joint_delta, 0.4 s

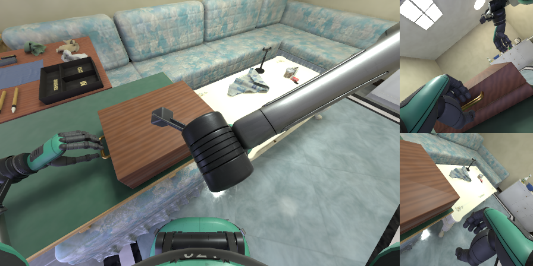R joints 129 23 -108 141 -99 97 -33, 333 -59 894, 0 1 -100, 84 -55 -1, 45, tips 15 17 124, 21 77 126, 4 77 125, -12 77 121, -28 79 109. L joints -5 17 45 109 110 -92 -72, 373 330 835, 39 -63 -68, -40 55 -74, 25, tips 15 -27 125, 21 -67 126, 4 -67 126, -12 -67 122, -28 -69 109. Torso joints 179. Base. Head 0 42. Camera 171 0 1213, 59 0 -81, 0 -100 0

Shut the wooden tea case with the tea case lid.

R500500500500500500500499t500500500i500500500m500500500r500500500l500500500 L496525542502534476528514t500506500i500493500m500493500r500493500l500493500 B500500500 E500500
